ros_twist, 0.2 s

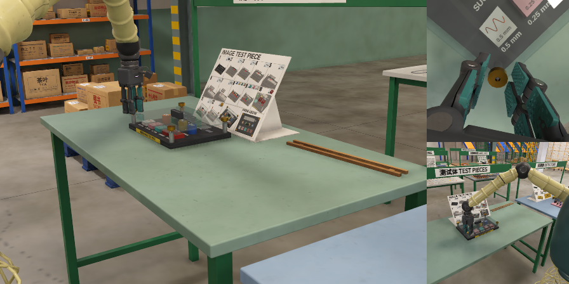R 795 227 80, 0 0 -100, -98 -21 0, 33. Base. Camera -302 -1289 466, 68 68 -27, 70 -71 -3

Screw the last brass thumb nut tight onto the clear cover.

twist: {linear: {x: 0.000, y: 0.000, z: 0.000}, angular: {x: 0.00, y: -0.01, z: 2.25}}
gripper: {position: 0.033}
cmd_vel: {linear: {x: 0.000, y: 0.000}, angular: {z: 0.00}}
